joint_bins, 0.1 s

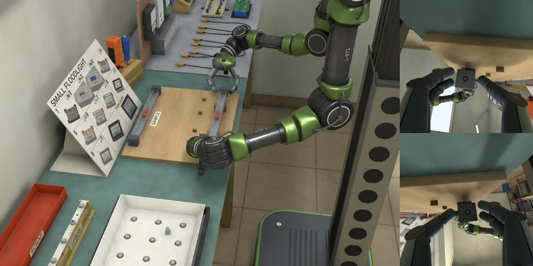R joints 27 -6 87 -115 76 -25, 420 -179 53, -10 83 -55, -99 -10 3, 43, tips 0 -30 145, 12 29 146, -12 31 147. L joints 26 -8 89 -115 74 -24, 419 171 54, -8 -82 -56, 100 -8 -3, 44, tips 0 30 145, 12 -30 147, -12 -31 146. Torso joints 755. Base. Camera 226 1437 1062, 14 -79 -60, -99 -17 0

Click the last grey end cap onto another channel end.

128 128 128 128 128 128 92 128 128 128 128 128 128 128 128 128 128 128 128 128 128 128 92 128 128 128 128 128 128 128 128 128 128 128 128 128
